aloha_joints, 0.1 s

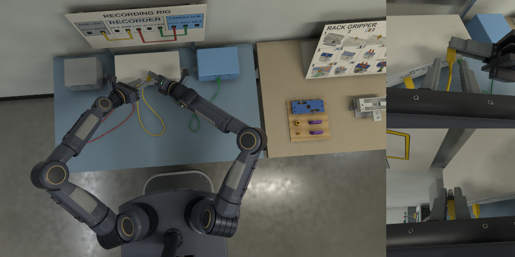R joints 18 66 44 80 125 0 -119, 697 24 151, 64 68 -36, -3 -44 -90, 11. L joints 17 47 28 85 19 19 -48, 659 69 167, 53 -64 -56, -51 -77 40, 29. Torso joints 496. Base. Camera 302 -122 1378, 11 -1 -99, -10 -100 0
[0.292, 0.824, 0.483, 1.481, 0.337, 0.327, -0.839, 0.26, 0.319, 1.145, 0.775, 1.401, 2.173, 0.006, -2.072, 0.10, 0.496, 0.000, 0.000, 0.000]

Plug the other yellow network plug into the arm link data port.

[0.275, 0.846, 0.475, 1.462, 0.333, 0.319, -0.835, 0.26, 0.318, 1.146, 0.776, 1.399, 2.173, 0.004, -2.071, 0.00, 0.496, 0.000, 0.000, 0.000]
